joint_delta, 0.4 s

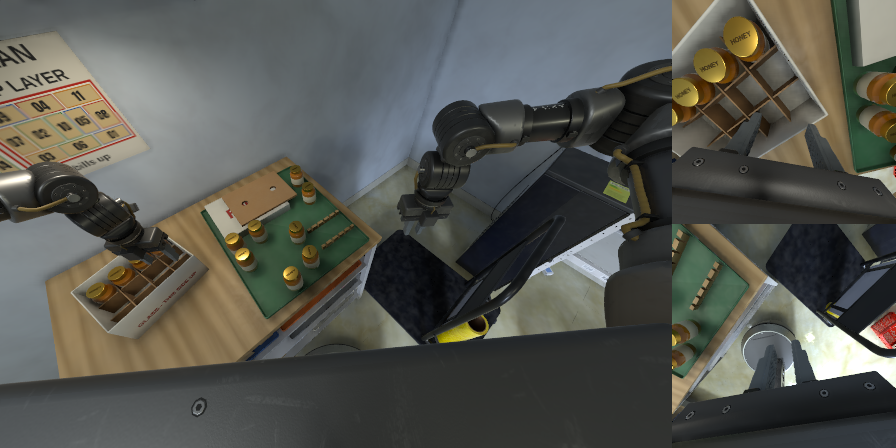R joints 98 37 -107 122 -76 -1 -6, 440 -240 222, 0 0 -100, 0 -100 0, 22. L joints 93 62 -117 101 -66 -3 -49, 452 471 142, 0 0 -100, 6 -100 0, 62. Torso joints 822. Base. Head -5 55. Camera 122 -6 727, 57 -5 -82, -8 -100 0

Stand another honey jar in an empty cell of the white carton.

R500501500500500500499500 L473373538515484487618500 B500500500
